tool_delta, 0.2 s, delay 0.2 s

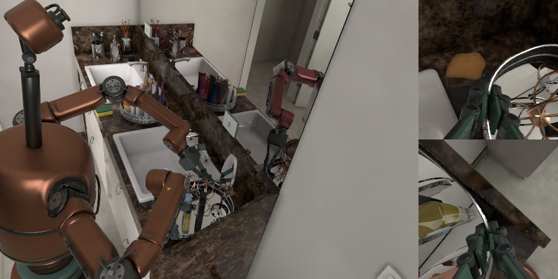R 4 1029 730, 27 96 -8, -16 -4 -99, 5. L 141 1030 1024, 69 71 -17, -25 0 -97, 6. Camera 1982, 8 61 79, 99 -13 0

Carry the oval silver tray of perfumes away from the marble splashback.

R469520499499499502495 L477523483499500499494
